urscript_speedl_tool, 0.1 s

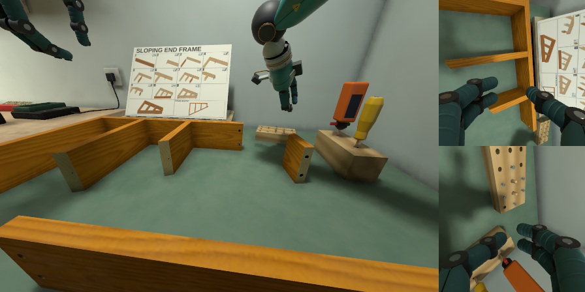R 223 75 475, 51 75 42, 31 -62 73, 12, tips 0 -15 145, 12 14 146, -12 14 147. L -275 -59 324, -1 85 53, 29 -50 81, 36, tips 0 27 145, 12 -26 147, -12 -26 147. Base. Head 0 25. Camera 235, 0 42 91, 100 0 0

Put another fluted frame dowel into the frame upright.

speedl(in_tool([0.016, 0.078, 0.128, -0.22, 0.17, -1.08]), a=5) # right
rq_move(230) # right
set_thumb([0.000, 0.000, 0.000]) # right
set_index([0.000, 0.000, 0.000]) # right
set_middle([0.000, 0.000, 0.000]) # right
speedl(in_tool([0.000, 0.000, 0.000, 0.00, 0.00, 0.00]), a=5) # left
rq_move(183) # left
set_thumb([0.000, 0.000, 0.000]) # left
set_index([0.000, 0.000, 0.000]) # left
set_middle([0.000, 0.000, 0.000]) # left
set_base([0.000, 0.000, 0.00])
set_head([0.00, 0.00])
